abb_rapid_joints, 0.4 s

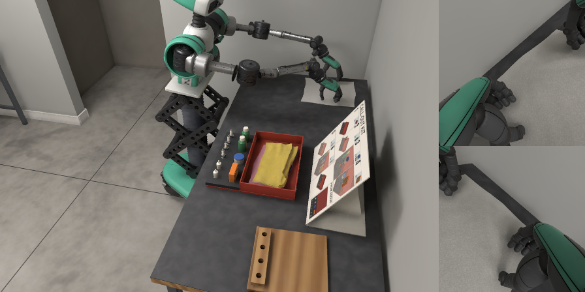R joints 88 4 -88 45 61 -49 42, 706 34 21, 2 9 -100, 99 17 3, 44, tips 15 17 124, 21 76 125, 4 76 125, -13 77 121, -27 79 109. L joints 77 36 -69 60 67 -51 15, 707 225 21, 1 -9 -100, -98 17 -2, 43, tips 15 -17 125, 21 -76 125, 4 -76 125, -13 -77 122, -27 -79 109. Torso joints 234. Base. Camera 635 -1583 975, -24 74 -63, 96 27 -5
T_ROB_R: MoveAbsJ [87.8,3.5,-88.2,44.7,61.1,-49.4,42.3], vmax, fine, tool0;
T_ROB_R: g_MoveTo 44.1;
T_ROB_R: Set_thumb [14.9,17.1,124.5];
T_ROB_R: Set_index [21.3,76.1,125.4];
T_ROB_R: Set_middle [4.0,76.3,125.0];
T_ROB_R: Set_ring [-12.6,77.0,121.5];
T_ROB_R: Set_little [-27.5,78.6,109.2];
T_ROB_L: MoveAbsJ [77.4,35.8,-68.6,60.4,67.3,-51.1,14.6], vmax, fine, tool0;
T_ROB_L: g_MoveTo 43.4;
T_ROB_L: Set_thumb [14.5,-17.4,124.8];
T_ROB_L: Set_index [20.6,-75.7,125.5];
T_ROB_L: Set_middle [3.8,-76.1,125.3];
T_ROB_L: Set_ring [-12.7,-77.0,121.8];
T_ROB_L: Set_little [-27.2,-78.8,109.3];
Set_torso [233.7];
Set_base [0.0,0.0,0.0];

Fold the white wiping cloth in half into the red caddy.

T_ROB_R: MoveAbsJ [87.4,3.2,-88.3,44.2,60.9,-48.9,42.3], vmax, fine, tool0;
T_ROB_R: g_MoveTo 44.3;
T_ROB_R: Set_thumb [15.0,17.0,124.5];
T_ROB_R: Set_index [21.3,76.8,125.4];
T_ROB_R: Set_middle [4.1,76.4,125.0];
T_ROB_R: Set_little [-27.4,78.8,109.2];
T_ROB_L: MoveAbsJ [77.0,35.6,-68.6,60.1,67.2,-50.6,14.5], vmax, fine, tool0;
T_ROB_L: g_MoveTo 43.2;
T_ROB_L: Set_thumb [14.6,-17.5,124.8];
T_ROB_L: Set_index [20.6,-75.9,125.5];
T_ROB_L: Set_ring [-12.7,-77.2,121.8];
T_ROB_L: Set_little [-27.3,-79.0,109.2];
Set_base [0.0,0.1,0.0];
